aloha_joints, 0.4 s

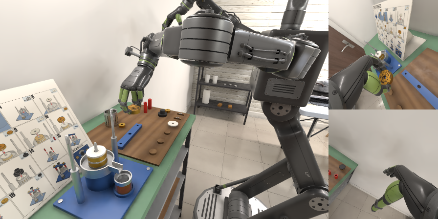R joints 118 43 -84 87 -97 89 -137, 548 -221 415, 0 0 -100, 100 0 0, 96, tips 15 -12 123, 21 106 124, 4 106 125, -13 107 122, -28 104 102. L joints 102 52 -104 103 68 -108 127, 485 345 178, 0 0 -100, -17 -99 0, 43, tips 15 -16 124, 24 -73 126, 6 -74 125, -10 -41 58, -22 -41 52. Torso joints 454. Base. Camera 193 816 416, 32 -85 -41, -93 -37 4
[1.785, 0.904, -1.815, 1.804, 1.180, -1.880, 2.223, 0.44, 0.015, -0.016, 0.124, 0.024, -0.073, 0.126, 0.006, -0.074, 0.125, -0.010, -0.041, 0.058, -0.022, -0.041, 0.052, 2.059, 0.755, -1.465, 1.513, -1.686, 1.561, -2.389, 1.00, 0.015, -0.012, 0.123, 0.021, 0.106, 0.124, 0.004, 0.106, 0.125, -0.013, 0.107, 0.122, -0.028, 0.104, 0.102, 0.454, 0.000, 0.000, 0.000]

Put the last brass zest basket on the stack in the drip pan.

[1.948, 0.966, -1.828, 1.778, 1.185, -1.829, 1.902, 0.29, 0.016, -0.031, 0.122, 0.023, -0.065, 0.123, 0.006, -0.066, 0.123, -0.010, -0.043, 0.056, -0.021, -0.041, 0.052, 2.057, 0.756, -1.466, 1.515, -1.687, 1.560, -2.387, 1.00, 0.015, -0.012, 0.123, 0.021, 0.106, 0.124, 0.004, 0.106, 0.125, -0.013, 0.107, 0.122, -0.028, 0.104, 0.102, 0.455, 0.000, 0.000, 0.000]
